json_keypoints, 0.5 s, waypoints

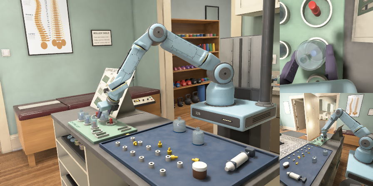R 598 -315 51, 10 -57 -82, -98 -18 0, 51. Base. Camera 1108 763 373, -55 -81 -18, -82 57 -6
{"arm": {"points": [585.9, -247.3, 149.3, 632.8, -309.1, 51.2, 563.0, -321.5, 51.2]}, "base": [0.0, 0.0, 0.000]}

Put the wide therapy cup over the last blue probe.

{"arm": {"points": [586.0, -247.3, 143.9, 631.1, -309.5, 45.8, 565.0, -321.3, 45.8]}, "base": [0.1, -0.1, 0.000]}
